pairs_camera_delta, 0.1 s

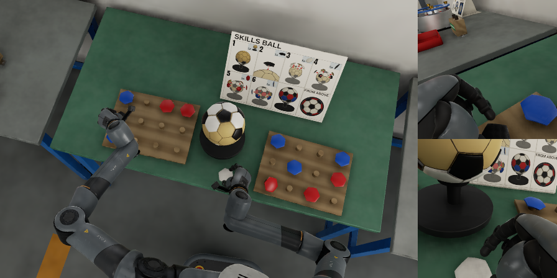R 77 140 1553, -36 9 93, 60 -74 31, 24, tips 16 19 124, 26 74 125, 6 44 75, -13 40 67. L -352 -89 1610, 20 -7 98, 91 37 -16, 17, tips 17 -23 123, 26 -69 125, 6 -44 75, -13 -40 66. Base. Camera 2334, 0 -33 -95

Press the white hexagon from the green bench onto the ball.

R: position x=+0 y=+0 z=+0 grip=-1 thumb thumb_x=+0 thumb_y=+0 thumb_z=+0 index index_x=+0 index_y=+0 index_z=+0 middle middle_x=+0 middle_y=+0 middle_z=-1 ring ring_x=+0 ring_y=+0 ring_z=+0 | L: position x=+2 y=+1 z=+7 rotation rx=+0.4 ry=-0.1 rz=-0.8 grip=+1 thumb thumb_x=+0 thumb_y=+0 thumb_z=+0 index index_x=+0 index_y=+0 index_z=+0 middle middle_x=+0 middle_y=+0 middle_z=+0 ring ring_x=+0 ring_y=+0 ring_z=-1 | base forward=+0 left=+0 turn_left=+0.0
